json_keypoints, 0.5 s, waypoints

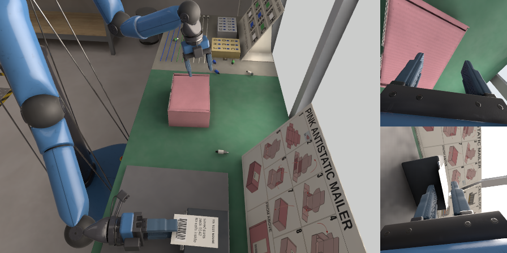R 512 -553 83, 99 13 -4, 4 0 100, 30. L 545 50 154, 20 0 -98, 94 29 19, 72. Base. Camera 569 -814 731, -5 69 -72, 100 8 1
{"right": {"points": [393.5, -568.4, 88.2, 511.4, -552.9, 58.7, 513.4, -552.8, 108.2]}, "left": {"points": [521.1, 49.1, 271.7, 588.2, 63.0, 163.0, 502.4, 36.1, 145.3]}, "base": [0.0, 0.0, 0.000]}

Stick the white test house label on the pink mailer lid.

{"right": {"points": [393.5, -568.4, 88.3, 512.0, -552.9, 73.4, 512.8, -552.8, 93.3]}, "left": {"points": [521.5, 49.0, 271.5, 555.3, 52.3, 156.0, 536.2, 46.3, 152.0]}, "base": [0.1, 0.0, 0.000]}
